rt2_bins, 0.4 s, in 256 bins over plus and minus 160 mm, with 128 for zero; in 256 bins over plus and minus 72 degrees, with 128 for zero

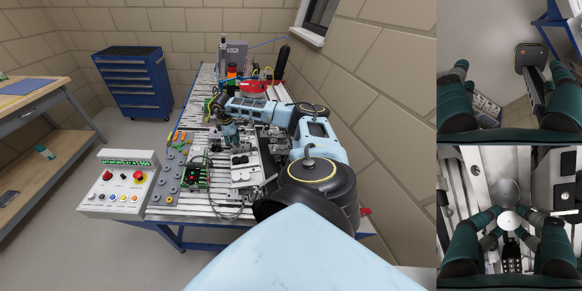R 408 -481 63, -24 -21 -95, -58 81 -3, 19, tips 19 -18 133, 19 17 132, -19 16 132, -19 -16 132. L 378 301 304, 0 0 -100, 0 -100 0, 112, tips 19 66 131, 19 -66 131, -19 -66 131, -19 66 131. Base. Head -46 46. Camera 109 -57 571, 48 -50 -72, -72 -70 0

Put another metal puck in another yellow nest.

0 128 128 128 128 128 128 255 128 134 124 128 118 122 128 119 123 128 138 123 128 128 128 128 128 128 0 128 128 128 128 128 128 128 128 128 128 128 128 128 128 128 128 128
